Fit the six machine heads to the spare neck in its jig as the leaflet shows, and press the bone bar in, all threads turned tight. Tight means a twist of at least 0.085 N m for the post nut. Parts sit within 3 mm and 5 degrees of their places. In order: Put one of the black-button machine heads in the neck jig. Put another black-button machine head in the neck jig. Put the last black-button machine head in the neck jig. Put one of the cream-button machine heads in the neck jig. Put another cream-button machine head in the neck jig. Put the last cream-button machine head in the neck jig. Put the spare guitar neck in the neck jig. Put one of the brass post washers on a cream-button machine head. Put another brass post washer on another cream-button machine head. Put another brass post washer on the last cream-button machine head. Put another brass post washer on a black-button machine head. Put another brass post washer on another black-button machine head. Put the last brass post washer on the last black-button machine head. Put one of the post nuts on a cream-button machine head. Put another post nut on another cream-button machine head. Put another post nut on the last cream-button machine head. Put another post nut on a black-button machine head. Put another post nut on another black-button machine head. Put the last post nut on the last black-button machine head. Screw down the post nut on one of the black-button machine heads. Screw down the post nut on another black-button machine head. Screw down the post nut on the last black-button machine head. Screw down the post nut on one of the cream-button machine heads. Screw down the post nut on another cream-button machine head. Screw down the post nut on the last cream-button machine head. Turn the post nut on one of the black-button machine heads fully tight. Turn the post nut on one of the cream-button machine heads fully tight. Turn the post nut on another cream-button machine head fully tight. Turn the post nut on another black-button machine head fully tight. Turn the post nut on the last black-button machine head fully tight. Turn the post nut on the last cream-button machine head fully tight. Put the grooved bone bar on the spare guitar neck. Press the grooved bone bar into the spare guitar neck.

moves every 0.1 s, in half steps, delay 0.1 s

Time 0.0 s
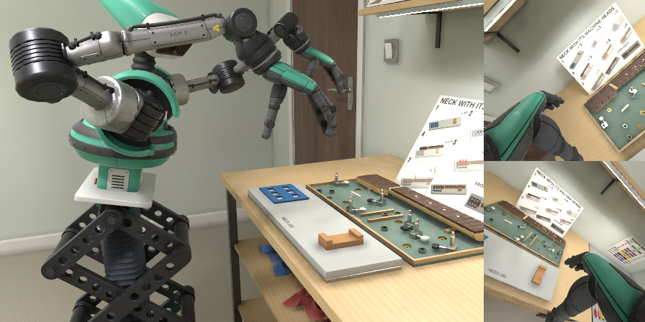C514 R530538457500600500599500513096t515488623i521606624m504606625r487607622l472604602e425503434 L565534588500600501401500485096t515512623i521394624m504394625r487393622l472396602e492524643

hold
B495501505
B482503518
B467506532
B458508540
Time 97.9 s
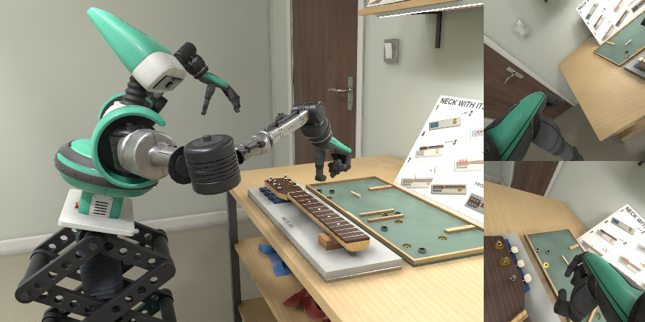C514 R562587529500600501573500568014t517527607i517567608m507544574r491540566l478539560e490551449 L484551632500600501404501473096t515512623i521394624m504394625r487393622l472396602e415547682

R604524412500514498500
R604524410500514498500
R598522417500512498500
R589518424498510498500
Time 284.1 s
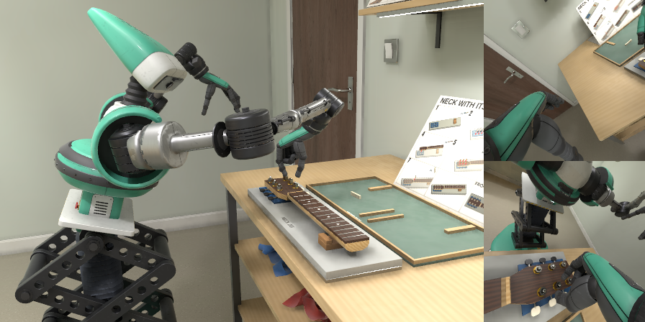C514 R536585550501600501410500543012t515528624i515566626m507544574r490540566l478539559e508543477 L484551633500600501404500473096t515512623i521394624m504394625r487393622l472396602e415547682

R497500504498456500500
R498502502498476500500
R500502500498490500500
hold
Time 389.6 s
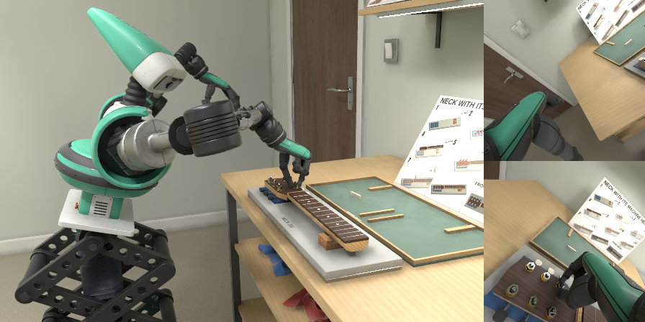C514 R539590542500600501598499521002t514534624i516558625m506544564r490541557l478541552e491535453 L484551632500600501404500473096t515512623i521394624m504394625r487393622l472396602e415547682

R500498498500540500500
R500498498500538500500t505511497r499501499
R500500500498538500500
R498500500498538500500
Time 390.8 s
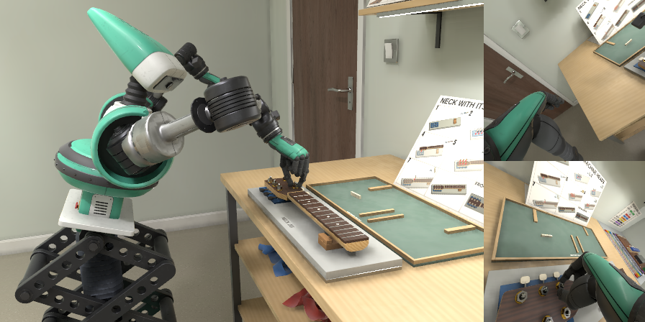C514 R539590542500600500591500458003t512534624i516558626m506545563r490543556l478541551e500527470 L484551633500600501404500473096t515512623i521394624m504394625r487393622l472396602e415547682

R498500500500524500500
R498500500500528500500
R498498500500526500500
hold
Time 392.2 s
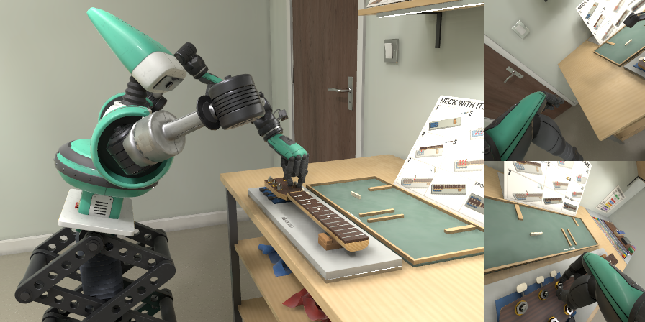C514 R538590542500600500580500440005t513532624i515560626m506545562r490543556l478541551e502526475 L484551633500600501404500473096t515512623i521394624m504394625r487393622l472396602e415547682

R500476502t502498499i500502499
R496472500500494500500t501494500i499507499m500499504r500498503l500499503
R492476499500484500500t500496500i499506500r500497504
R483486494500464500500m500499508r500498507l501498506e479498460
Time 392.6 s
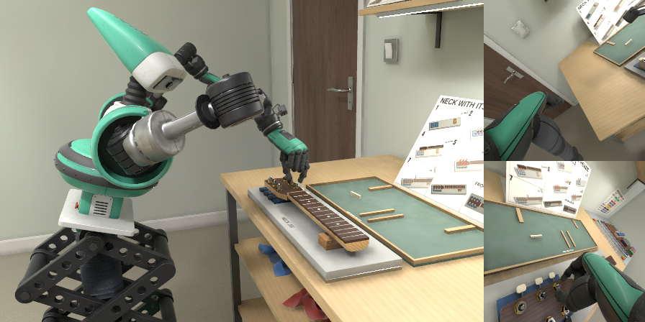C514 R538586542500600500583500444012t515528624i515566625m506544565r490541558l478541553e501525473 L484551633500600501404500473096t515512623i521394624m504394625r487393622l472396602e415547682

R475494491500444500500m500500505e468504439
R465500490500424500500i500499500m500500503r500500504l500500503
R460498489500414500500m500500502l500500502
R463498491502420500500m500500502r500500502
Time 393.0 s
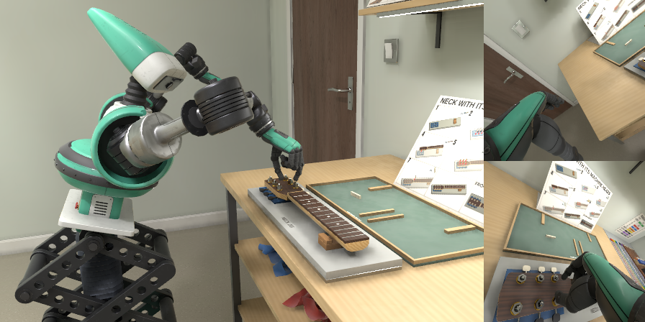C514 R532585540500600500599500487013t515527624i515567626m506543570r490540564l478540558e493529459 L484551633500600501404500473096t515512623i521394624m504394625r487393622l472396602e415547682

R471498492502438500500m500500502r500500502
R483502496500462500500m500500502l501500501
R492502497500482500500m500500502
R498502500500494502500m500500502
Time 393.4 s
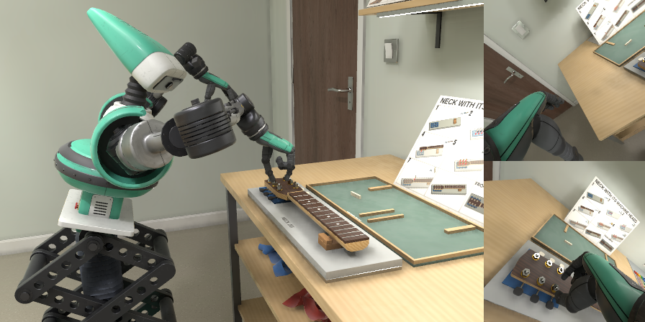C514 R528585539501600500598499518012t515527624i515566626m506543572r490540566l479539559e488534450 L484551632500600501404500473096t515512623i521394624m504394625r487393622l472396602e415547682

hold
Rm500501501
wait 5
R500498498
hold
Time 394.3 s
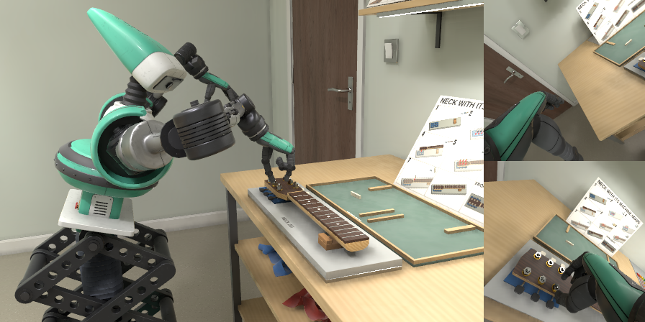C514 R528585539500600501598500519013t515527624i515566626m506544574r490540566l479539559e487535450 L484551632500600501404500473096t515512623i521394624m504394625r487393622l472396602e415547682

hold
hold
R500504500
R500510500
R500518500
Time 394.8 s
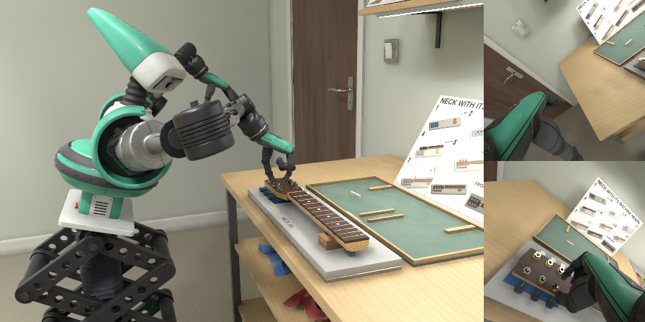C514 R528586539500600501598500519013t515527624i515566626m506544574r490540566l479539559e487535450 L484551633500600501404500473096t515512623i521394624m504394625r487393622l472396602e415547682

R500522500500498500500t500502500i500496500e500500500
R500520500t500504500i501494500
R500512500t500504500i501494500
R500508500t500504500i501494500
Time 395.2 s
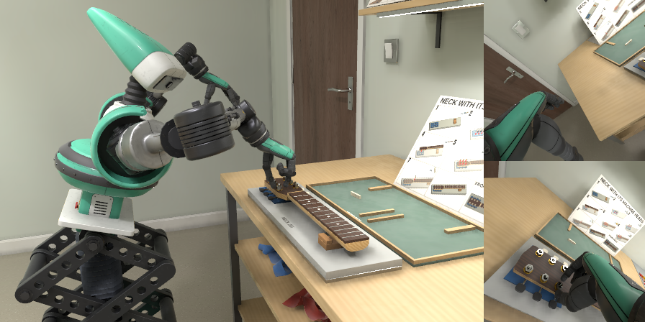C514 R528589539500600501598500520008t515530624i516562626m506544574r490540566l479539559e487536450 L484551633500600501404500473096t515512623i521394624m504394625r487393622l472396602e415547682

Rt500504500i500494500
Rt500504500i501494500
Rt500503499i500496498
Rt501508497i502491496m500500498r500500498l500500499
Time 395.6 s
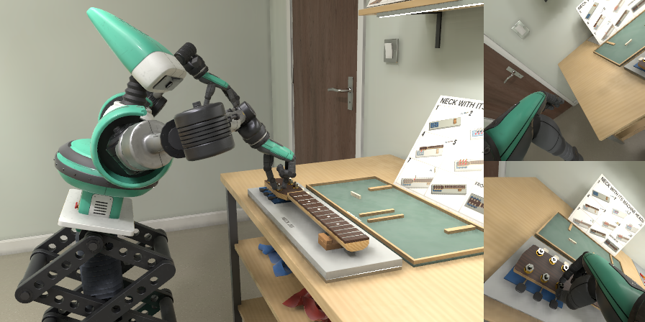C514 R528590539500600501598500520004t515532625i516558627m506544574r490540566l479539559e487536450 L484551633500600501404500473096t515512623i521394624m504394625r487393622l472396602e415547682

Rt501513495i502487494m500500497r500500497l500500497
Rt501513496i502486495m500500497
R498498500500508498500m500500497r500500497l501501497
R498498500500522498500m500500497r500500497
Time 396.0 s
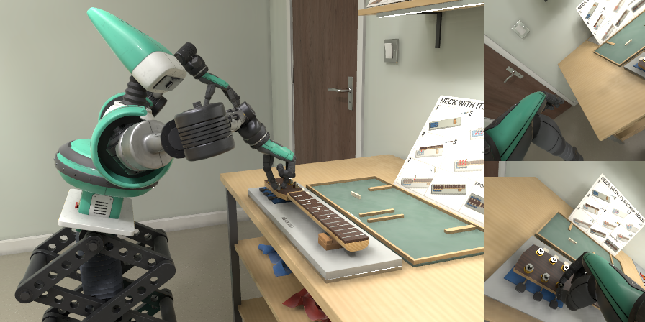C514 R528590539500600501598500519003t515533624i516557625m506544571r490540563l479539556e487536450 L484551633500600501404500473096t515512623i521394624m504394625r487393622l472396602e415547682

R500498500500532500500m500500497l501501498
R500498500500538500500m500500497r500500497l500500498
R500498500500538500500
R500498500500538500500t503513496m500500497r500501497l500500498e520474534
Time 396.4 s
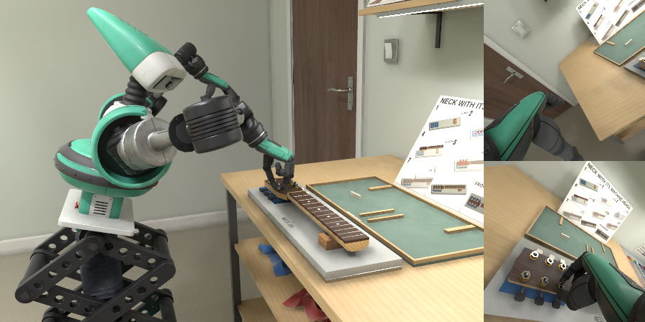C514 R528590539500600501600500497002t513533624i516557625m507544568r490540560l479540554e491533454 L484551633500600501404500473096t515512623i521394624m504394625r487393622l472396602e415547682

R498500498500538500500
R498500498498538500500t506513496m500500497r500501498l500501498
R498498498498530500500
R498498498500516500500
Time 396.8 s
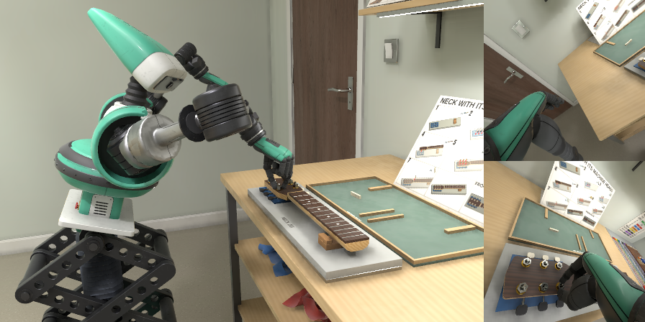C514 R528590539500600501595500470003t511533624i516557625m507544564r490541557l478541551e496529462 L484551633500600501404500473096t515512623i521394624m504394625r487393622l472396602e415547682

Rt507513496i502487495m500501498r500501499
hold
hold
R498500500498512500500
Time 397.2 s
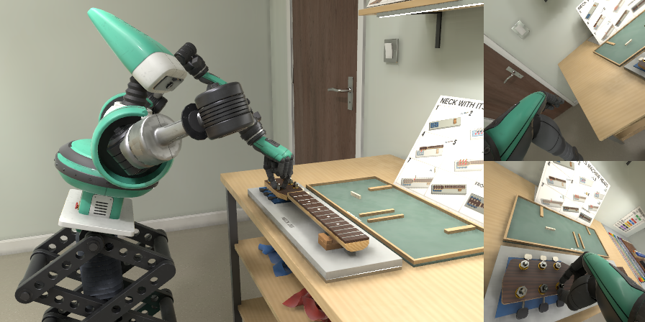C514 R528590539500600501595500468003t512533624i516557625m507545563r490542556l478541551e496529463 L484551633500600501404500473096t515512623i521394624m504394625r487393622l472396602e415547682

R498500498500522500500t508513496r499501499l500501500
R498500498500528500500
R498500498500524500500
R500498500500516500500
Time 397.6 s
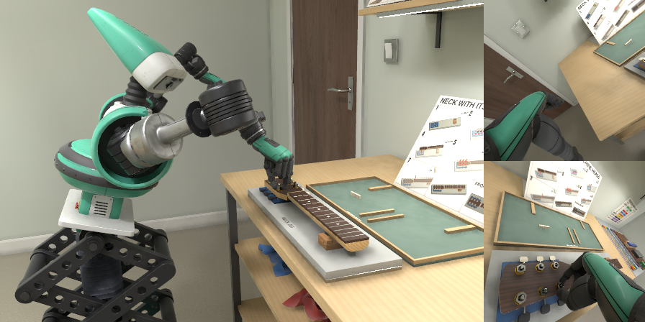C514 R528590539500600501588500453003t513533624i516557626m507545562r490543556l478542551e498528467 L484551632500600501404500473096t515512623i521394624m504394625r487393622l472396602e415547682

hold
hold
hold
R503498506500502500500t503506498i501494498
R503498506500504500500t501500500i500499500
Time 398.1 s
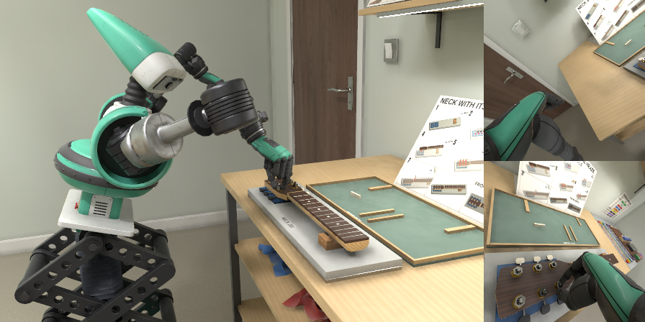C514 R527590538500600501587500450003t514533624i516557625m507545562r489543556l478542551e499528467 L484551632500600501404500473096t515512623i521394624m504394625r487393622l472396602e415547682

Rt500499500i500501500
R500496504t501499500i500501500
R500482502t501499500i500501500
R502466502500498500500t501498500i500502500e491486495
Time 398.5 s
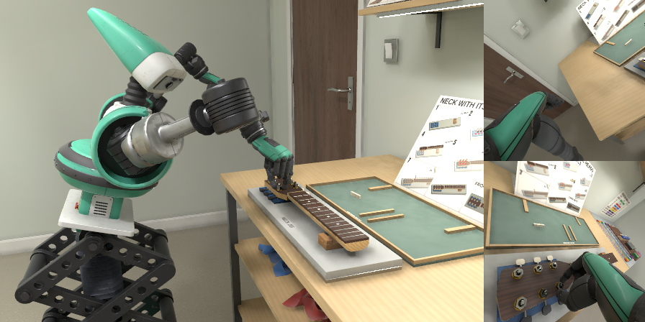C514 R527590539500600500586500449007t513531624i516560626m507545562r489543556l478542551e499527468 L484551633500600501404500473096t515512623i521394624m504394625r487393622l472396602e415547682

R514452500500486500500t501495500i499507499m500499504r500499504l501498502e484484486
R529448502500470500500t501497500i499506499l500499503e481494474
R553462503500446500500m500499507r500498507l501498505e477510459
R569484505500432500500m500500504l500499503e480528452
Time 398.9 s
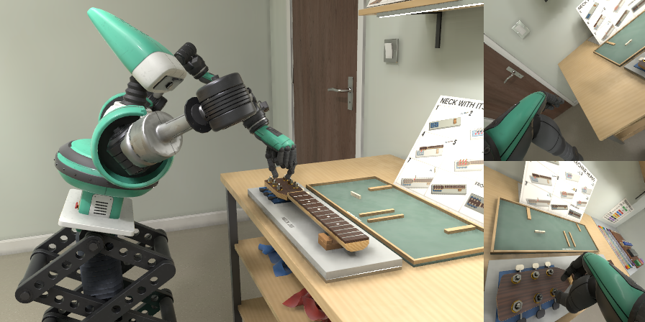C514 R530582539500600501590500457012t515527624i515564625m507544565r490542559l478541553e496525466 L484551633500600501404501473096t515512623i521394624m504394625r487393622l472396602e415547682

R563498504500438500500r500501503e483526460
R545500502502456498500m499500502r500500502l501499503e488522471
R522500501502476498500r500500502
Rt500500501m500500502
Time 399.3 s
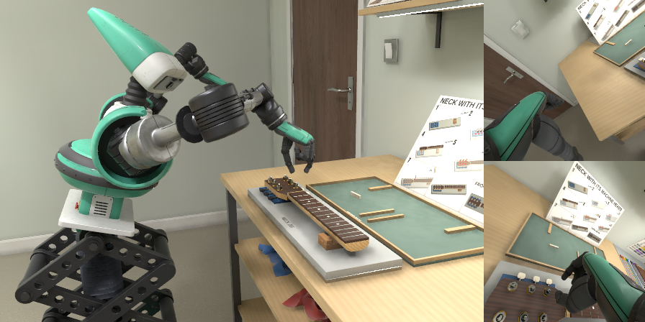C514 R543580540500600500600500497012t515528624i515566625m506544570r490541564l479539557e493530458 L484551632500600501404500473096t515512623i521394624m504394625r487393622l472396602e415547682

R500500500m500500502r500500501l500500502
Rm500500502r500499501
Rm500500502
R504500501500504500500m500500502
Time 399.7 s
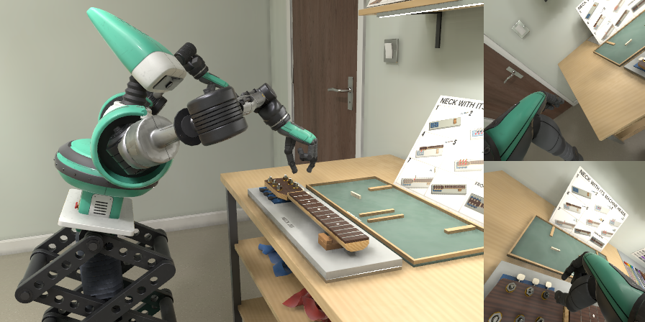C514 R543580540500600501600500499012t515527625i515566625m506544572r490540566l478539560e493530458 L484551633500600501404500473096t515512623i521394624m504394625r487393622l472396602e415547682

R512500502500512500500m500500502
R529500506500528500500
R550500512500546500500
R573502517500564500500t500494500i500506501e545478589
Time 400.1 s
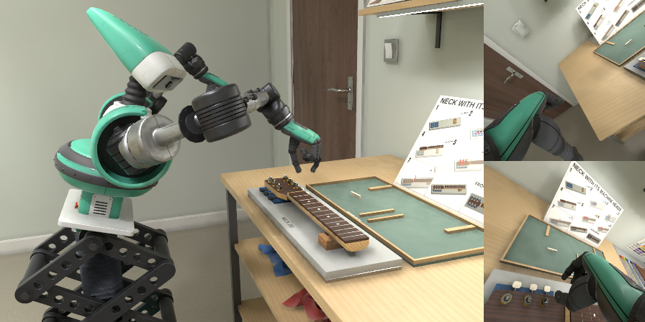C514 R548580541500600501598500481012t515528625i515566625m506543574r490540566l478539560e497528464 L484551632500600501404501473096t515512623i521394624m504394625r487393622l472396602e415547682

R589510521500578500500t500489500i500511501e551480615
R596520524500588498500t500485499i500515500e550494629
R598530524498590498500e548514641
R591536521498584498500t500494500e539530638
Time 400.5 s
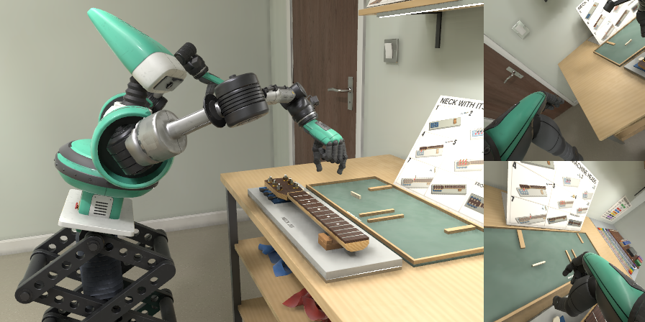C514 R564583545500600501577501437031t515515624i515579626m506544574r490540566l478539560e504526481 L484551633500600501404500473096t515512623i521394624m504394625r487393622l472396602e415547682

R583536518500574498500
R566534514500560498500
R544522511500540498500
R523514505500524498500
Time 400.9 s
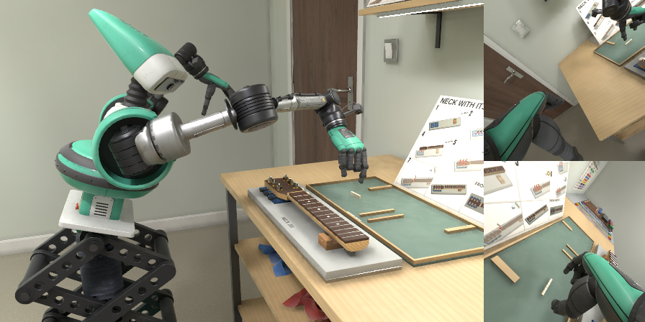C514 R580590548499600501539501408036t515512625i515582625m506544574r490540566l478539560e511534507 L484551633500600501404500473096t515512623i521394624m504394625r487393622l472396602e416548682

hold
hold
R500500500
hold
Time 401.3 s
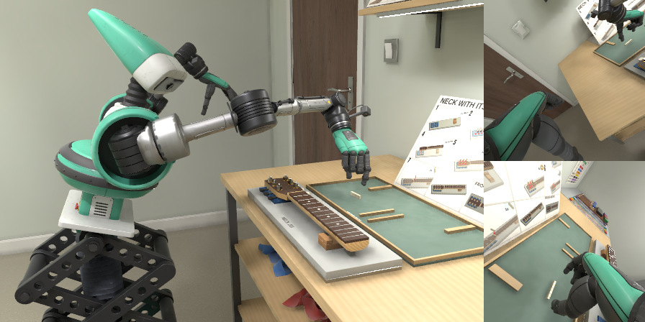C514 R582591548500600501533501406036t515512625i515582625m506544574r490540566l478539560e511538514 L484551632500600501404500473096t515512623i521394624m504394625r487393622l472396602e416548682

hold
R500504500
R500510500
R500522500
R498532500500502500500
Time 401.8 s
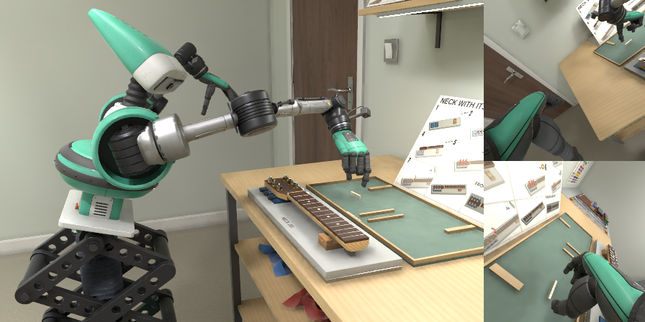C514 R582592548500600501533501406036t515512625i515582625m506544574r490540566l478539560e511538514 L484551633500600501404500473096t515512623i521394624m504394625r487393622l472396602e416548682

R498538498
R498538498t500504500i500498500
R500530498t500506500i500495500
R500520500t500506500i500495500
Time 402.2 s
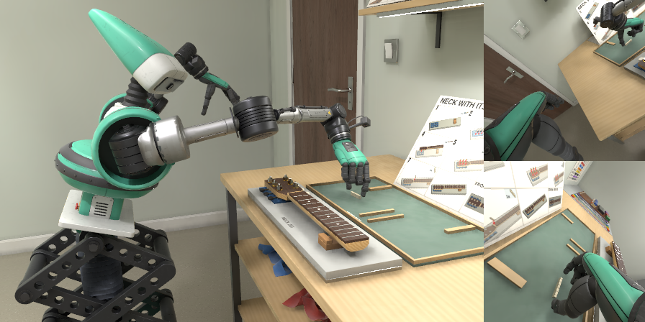C514 R581600548500600501532501405032t515515625i515580625m506544574r490540566l478539560e512542514 L484551633500600501404500473096t515512623i521394624m504394625r487393622l472396602e416548682

R500510500t500505500i500495500
Rt500504500i500495500
Rt500504500i500495500
Rt500505500i500495500
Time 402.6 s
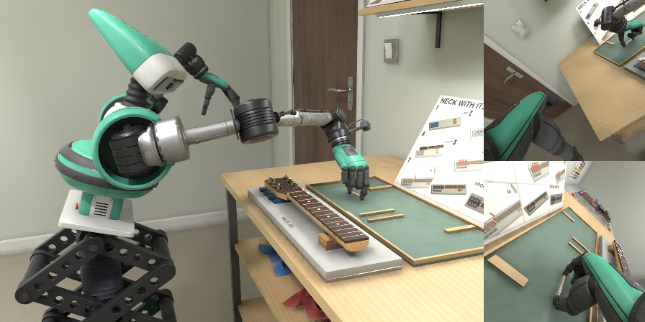C514 R581602548500600501532501405025t515519625i515574625m506544574r490540566l478539560e512543514 L484551633500600501404500473096t515512623i521394624m504394625r487393622l472396602e416548682

Rt501505499
Rt501510498i501491499m500500497r500500497l501500498
Rt501515497i502486497
R500498500t501514497m500500497r500500497l501500497
R500496500t501515497i502484497m500500497r500500497l501500497
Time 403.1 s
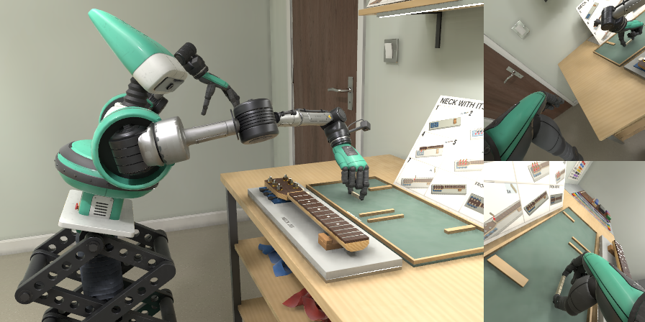C514 R581602548500600501532501405023t515521624i515574625m506544572r490540564l479539558e512543514 L484551633500600501404500473096t515512623i521394624m504394625r487393622l472396602e416548682

R500488500m500500497
R500474500m500500497r500500497l501500498e494482503
R494454497500494500500m500500497r500501497l500500498
R485426492500486500500
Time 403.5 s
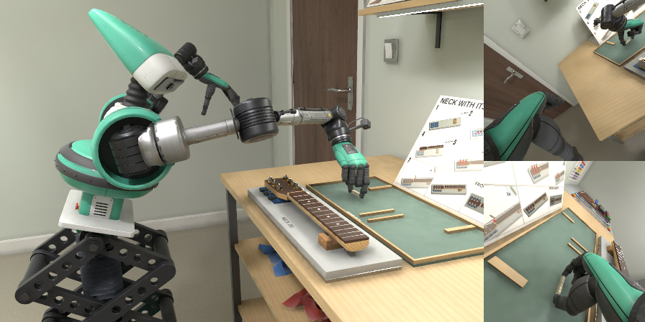C514 R582600548500600501532501405023t515521624i515573626m506544568r490540561l479539555e512542514 L484551633500600501404500473096t515512623i521394624m504394625r487393622l472396602e416548682

R469422482500470500500m500500497r500501497l500501498
R452434474500452500500
R437458464500438500500m500500497r500501498l500501498
R422478455500424502500e463464353
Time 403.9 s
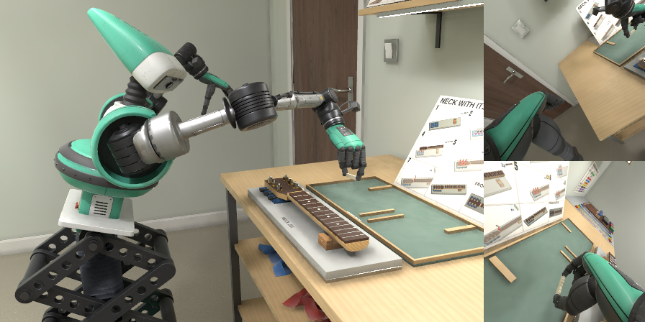C514 R575585545500600501555500416023t515521624i515573626m506544565r490541557l479540552e509529494 L484551633500600501404500473096t515512623i521394624m504394625r487393622l472396602e415547682

R409492451500414502500e448480343
R401498446500406502500m500501499r500501499l500501499
R396500444500402502500
R401500446500402502500
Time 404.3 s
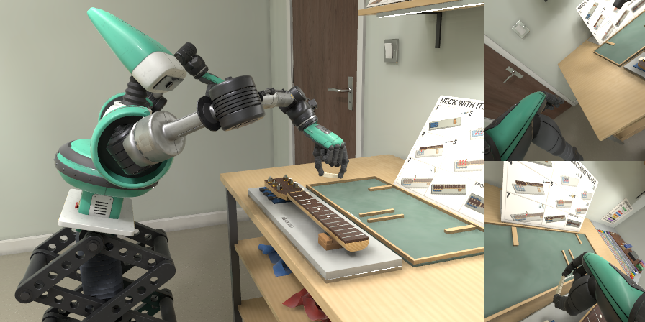C514 R557583535501600501592499462023t515521624i515573626m506544563r490542556l478541551e496530462 L484551633500600501404500473096t515512623i521394624m504394625r487393622l472396602e415547682

R407502449500408502500
R427500461500428502500
R450500472500450502500
R474508485500472502500
